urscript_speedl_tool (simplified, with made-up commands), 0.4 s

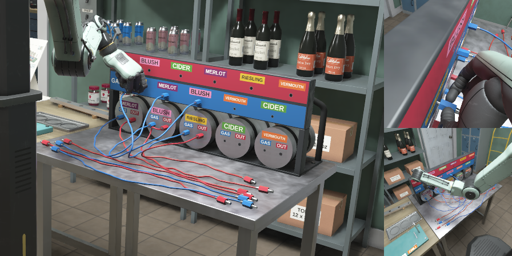R -182 394 1944, 11 91 41, 83 14 -54, 2, tips 21 41 130, 24 69 131, 8 54 76, -14 52 67. Base. Camera 558, 2 25 97, 100 -7 0

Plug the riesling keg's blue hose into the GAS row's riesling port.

speedl(in_tool([-0.018, 0.004, 0.003, 0.00, 0.02, 0.00]), a=5)
rq_move(247)
set_thumb([-0.012, -0.032, 0.015])
set_index([-0.005, 0.031, 0.016])
set_middle([0.000, 0.000, 0.000])
set_ring([0.000, 0.000, 0.000])
set_base([0.000, 0.000, 0.000])
